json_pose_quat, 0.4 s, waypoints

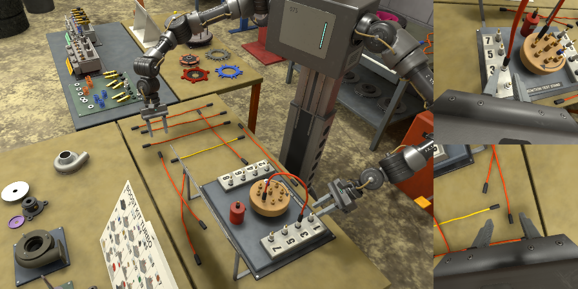R 620 -340 956, 15 36 -92, 93 -37 0, 56. L 476 378 948, 57 -44 -70, -62 -78 -1, 29. Base. Camera 1221 587 1876, -53 -51 -68, -70 71 2
{"right": {"position": [0.620, -0.340, 0.956], "rotation": [0.111, -0.811, -0.550, -0.165], "gripper": 0.056}, "left": {"position": [0.476, 0.378, 0.948], "rotation": [0.124, 0.869, -0.305, 0.370], "gripper": 0.029}, "base": [0.000, 0.000, 0.000]}

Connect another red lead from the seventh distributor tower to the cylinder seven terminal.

{"right": {"position": [0.623, -0.353, 0.955], "rotation": [0.108, -0.811, -0.554, -0.156]}}
